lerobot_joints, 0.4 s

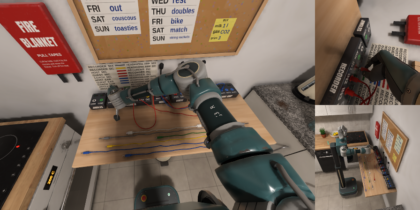R joints 88 1 -117 79 23 -50 35, 653 156 1013, 70 -33 -63, 39 92 -4, 1, tips 17 35 125, 16 58 126, 6 45 63, -10 43 56, -22 42 51. Torso joints 822. Base. Head -7 52. Camera 130 -10 1537, 61 -7 -79, -12 -99 0
{"j1.pos": 87.6, "j2.pos": 0.9, "j3.pos": -117.4, "j4.pos": 78.7, "j5.pos": 22.8, "j6.pos": -49.6, "j7.pos": 34.9, "grip.pos": 1, "thumb_x.pos": 17.4, "thumb_y.pos": 35.0, "thumb_z.pos": 124.6, "index_x.pos": 15.7, "index_y.pos": 57.9, "index_z.pos": 126.0, "middle_x.pos": 6.5, "middle_y.pos": 44.6, "middle_z.pos": 62.8, "ring_x.pos": -10.3, "ring_y.pos": 43.2, "ring_z.pos": 55.9, "little_x.pos": -22.3, "little_y.pos": 41.6, "little_z.pos": 51.1, "t1.pos": 822.0, "forward.pos": 0.0, "left.pos": 0.0, "turn_left.pos": 0.0, "pan.pos": -6.9, "tilt.pos": 51.6}

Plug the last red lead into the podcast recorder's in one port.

{"j1.pos": 85.6, "j2.pos": 1.4, "j3.pos": -117.1, "j4.pos": 78.3, "j5.pos": 18.7, "j6.pos": -49.4, "j7.pos": 37.2, "grip.pos": 0, "thumb_x.pos": 18.0, "thumb_y.pos": 50.3, "thumb_z.pos": 119.7, "index_x.pos": 18.0, "index_y.pos": 42.4, "index_z.pos": 120.4, "middle_x.pos": 6.4, "middle_y.pos": 44.6, "middle_z.pos": 63.5, "ring_x.pos": -10.4, "ring_y.pos": 42.6, "ring_z.pos": 56.2, "little_x.pos": -22.0, "little_y.pos": 41.6, "little_z.pos": 51.0, "t1.pos": 822.0, "forward.pos": 0.0, "left.pos": -0.1, "turn_left.pos": 0.0, "pan.pos": -6.9, "tilt.pos": 51.6}
